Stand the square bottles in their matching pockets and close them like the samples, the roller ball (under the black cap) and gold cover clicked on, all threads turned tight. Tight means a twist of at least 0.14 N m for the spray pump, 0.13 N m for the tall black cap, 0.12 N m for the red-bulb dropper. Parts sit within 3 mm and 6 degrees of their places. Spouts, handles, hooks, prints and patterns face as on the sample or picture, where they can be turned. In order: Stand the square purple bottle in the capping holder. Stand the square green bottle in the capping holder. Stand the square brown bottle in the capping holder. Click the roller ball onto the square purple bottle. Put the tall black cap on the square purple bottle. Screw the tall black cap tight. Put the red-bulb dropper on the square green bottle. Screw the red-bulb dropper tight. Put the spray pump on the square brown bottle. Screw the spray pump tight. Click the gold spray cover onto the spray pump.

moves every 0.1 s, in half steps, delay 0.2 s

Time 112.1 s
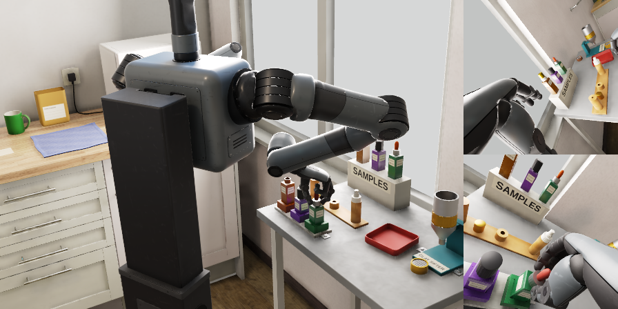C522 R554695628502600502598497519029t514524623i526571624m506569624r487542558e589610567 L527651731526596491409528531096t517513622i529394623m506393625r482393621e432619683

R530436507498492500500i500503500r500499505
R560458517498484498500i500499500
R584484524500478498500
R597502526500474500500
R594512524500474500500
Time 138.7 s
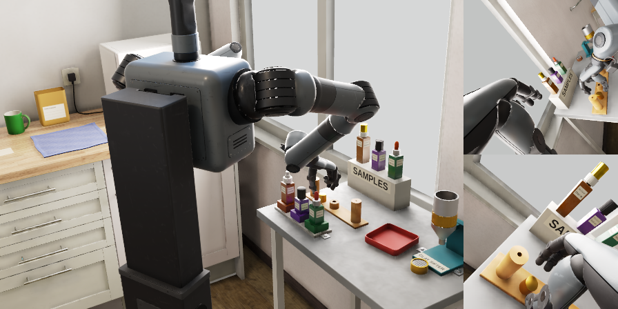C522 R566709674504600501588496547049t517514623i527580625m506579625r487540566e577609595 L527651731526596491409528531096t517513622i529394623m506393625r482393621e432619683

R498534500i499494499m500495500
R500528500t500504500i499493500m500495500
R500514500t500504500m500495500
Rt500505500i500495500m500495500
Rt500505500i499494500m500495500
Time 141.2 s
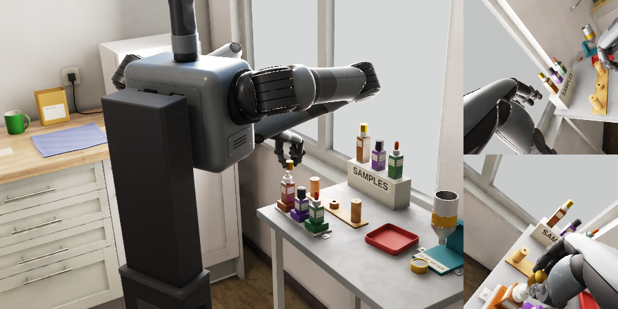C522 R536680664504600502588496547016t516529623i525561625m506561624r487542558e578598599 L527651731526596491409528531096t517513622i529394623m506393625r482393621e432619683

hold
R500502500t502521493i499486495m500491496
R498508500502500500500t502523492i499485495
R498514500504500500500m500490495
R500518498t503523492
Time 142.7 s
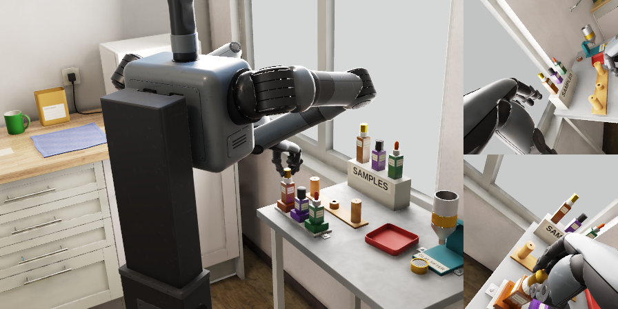C522 R536687664504600505588494547015t516529623i525561625m506561624r486543556e576602600 L527651731527596491409528531096t517513622i529394623m506393625r482393621e432619683

R502538498
R502540498
R502536498
R504504508500500500500 L504506508
hold
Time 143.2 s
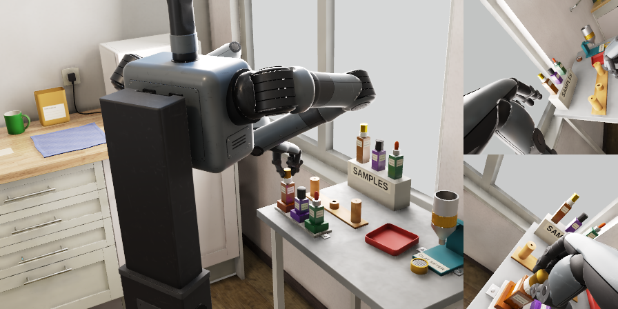C522 R536688664504600506588494546015t515530623i525561625m506561623r486543556e576603600 L527650730527596491409528531096t517513622i529394623m506393625r482393621e432619683

hold
hold
hold
R502508498
hold
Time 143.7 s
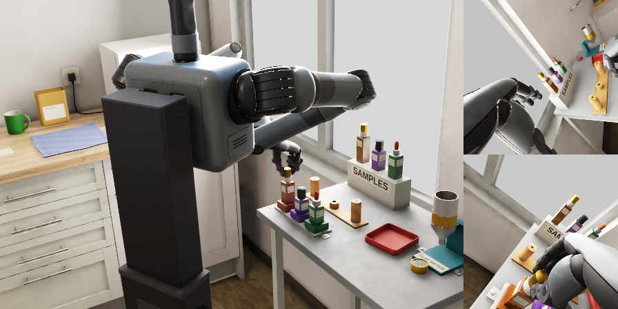C522 R536687665504600506588494547015t515529623i525560625m506561624r486543556e576603600 L527651731527596491409528531096t517513622i529394623m506393625r482393621e432619683

R502504500
hold
R502502500
hold
R502500498
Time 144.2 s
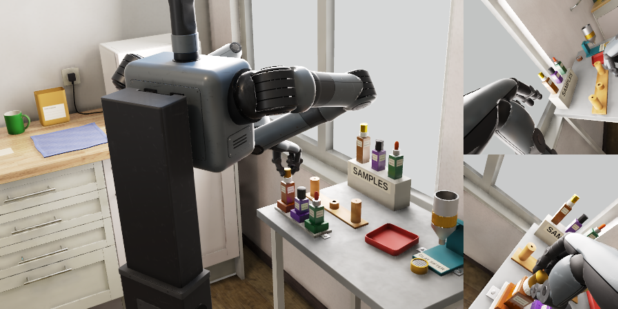C522 R536687665504600506588494547015t515529623i525561625m506561624r486543556e576603599 L527651731526596491409528531096t517513622i529394623m506393625r482393621e432619683

R502498496
R502496496502500500500t505529489i499484494m500488495
R500494496t504524492i499486495m500490496
hold
hold
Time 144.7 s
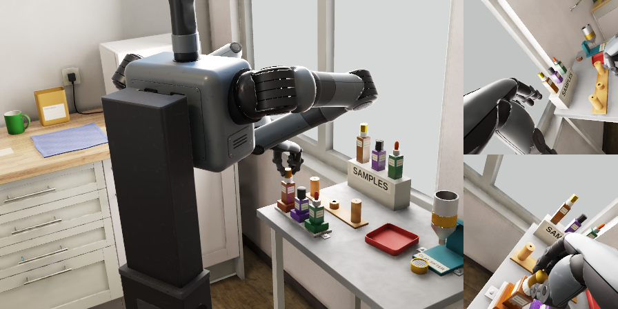C522 R536687664504600506588493547016t515529623i525561625m506561624r486543556e577602599 L527651731526596491409528531096t517513622i529394623m506393625r482393621e432619683

hold
hold
R500502500
R500506500
hold
hold
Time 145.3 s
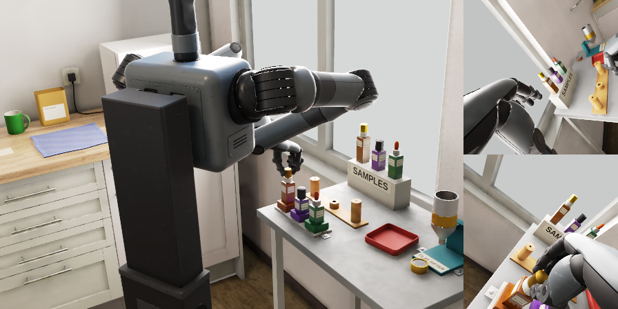C522 R536687665504600506588493546016t515529623i525561625m506561624r486543556e577603599 L527651731526596491409528531096t517513622i529394623m506393625r482393621e432619683

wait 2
R500498498t502512497i499493498m500495498
Rt499500500i500499500m500499500
R500498500t500499500i500501500m500501500
Rt500499500i500502500m500502500
Rt500499500i500502500m500503500
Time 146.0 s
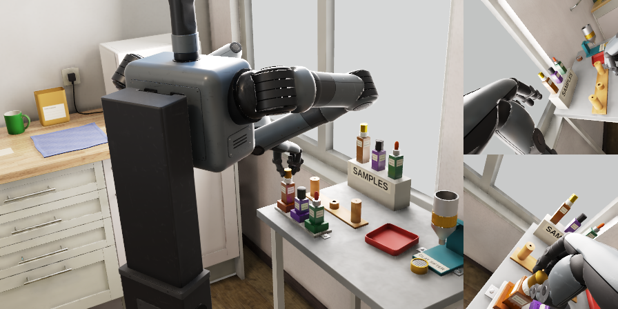C522 R536687664504600506588493547018t515527624i525561626m506562624r486543556e577603599 L527651731526596491409528531096t517513622i529394623m506393625r482393621e432619683

R500496500t500498500i500503500m500503500
R500482500t501493499i501510499m500509500r500499504
R500468498t501489500i501514499m500513500r500499505e506476500
R494450496t501485500i502517499m500517500r500499505
R486440492t501488500i501514500m500513500r500499505
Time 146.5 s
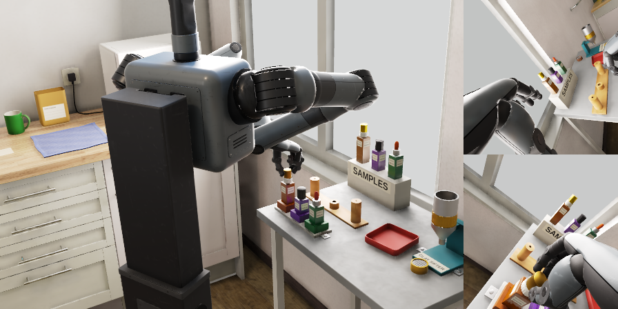C522 R536684664504600506588493546030t516522623i526569625m506569624r487542558e577600598 L527651731526596491409528531096t517513622i529394623m506393625r482393621e432619683

R478442488i501508500m500508500r500499505
R474450484r500499504
R476462486t500499500
R482474490r500500501
R490486496e498492504
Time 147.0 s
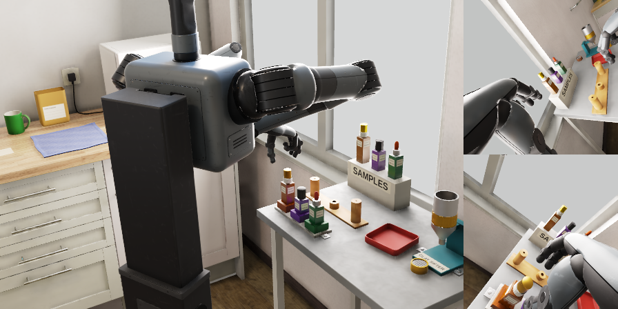C522 R531670662504600507588493546060t517508623i527585625m506585624r487540566e578595598 L527651731526596491409528531096t517513622i529394623m506393625r482393621e432619683

Re500492502
hold
hold
hold
hold
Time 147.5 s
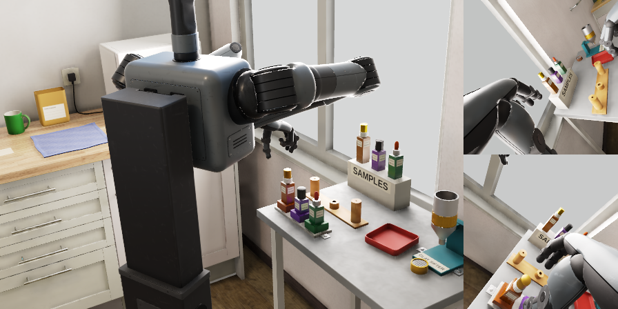C522 R530667661504600506588493546060t517508624i527585625m506585624r487540566e578594599 L527651731526596491409528531096t517513622i529394623m506393625r482393621e432619683

hold
hold
hold
hold
hold
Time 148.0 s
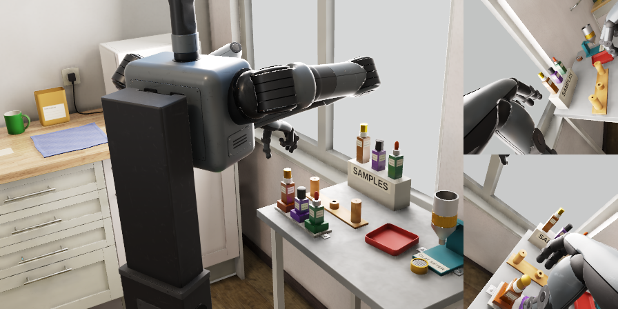C522 R530667661504600506588493546060t517508624i527585625m506585624r487540566e578594599 L527651731526596491409528531096t517513622i529394623m506393625r482393621e432619683

hold
hold
hold
hold
hold
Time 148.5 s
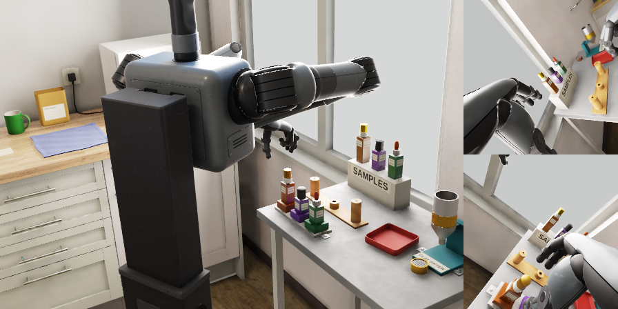C522 R530667661504600506588493546060t517508624i527585625m506585624r487540566e578594599 L527651731526596491409528531096t517513622i529394623m506393625r482393621e432619683

done
